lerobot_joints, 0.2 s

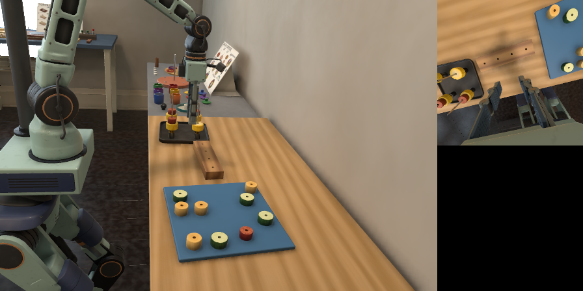R joints -26 9 -7 111 2 60 18, 416 138 181, 0 1 -100, 0 -100 -1, 48. Torso joints 345. Base. Camera 278 -940 578, 20 89 -42, 98 -17 9
{"j1.pos": -26.1, "j2.pos": 9.2, "j3.pos": -7.4, "j4.pos": 111.3, "j5.pos": 1.8, "j6.pos": 59.5, "j7.pos": 17.9, "grip.pos": 35, "t1.pos": 344.6, "forward.pos": 0.0, "left.pos": 0.0, "turn_left.pos": 0.0}

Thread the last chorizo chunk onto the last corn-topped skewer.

{"j1.pos": -21.2, "j2.pos": 9.9, "j3.pos": -9.9, "j4.pos": 112.5, "j5.pos": 2.0, "j6.pos": 57.7, "j7.pos": 10.4, "grip.pos": 35, "t1.pos": 344.6, "forward.pos": 0.0, "left.pos": -0.1, "turn_left.pos": 0.0}
